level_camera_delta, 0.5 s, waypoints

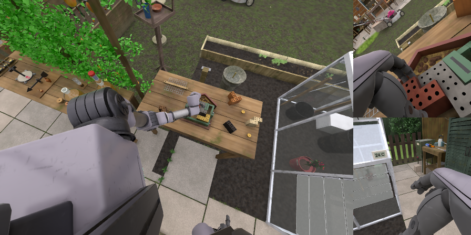R 289 733 -308, 62 74 26, 51 -13 -85, 96, tips 15 -12 123, 26 105 124, 5 106 125, -16 106 122, -40 102 103. L 160 863 472, 0 100 1, -39 1 -92, 61, tips 15 -8 124, 24 -84 125, 5 -84 125, -12 -43 56, -28 -40 51. Base. Head 72 69. Camera 954, 0 93 36, 100 0 0

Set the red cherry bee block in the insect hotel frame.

R500500500 L500500500500500500513t500507500i501492500m500492500r500502505l500501504 B500500500 E499500
